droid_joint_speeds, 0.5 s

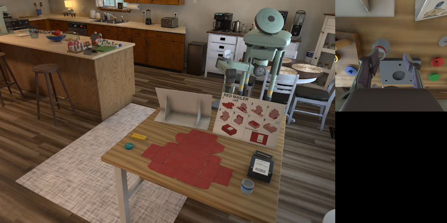R joints 61 99 -85 93 -80 94 -149, 749 -130 122, 0 0 -100, 2 -100 0, 62. Torso joints 615. Base. Camera 2434 225 927, -78 -41 -48, -47 88 2

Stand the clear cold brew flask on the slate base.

[-0.05, 0.05, 0.05, 0.03, 0.06, 0.04, 0.09, 0.48, 0.000, 0.000, 0.000, 0.000]
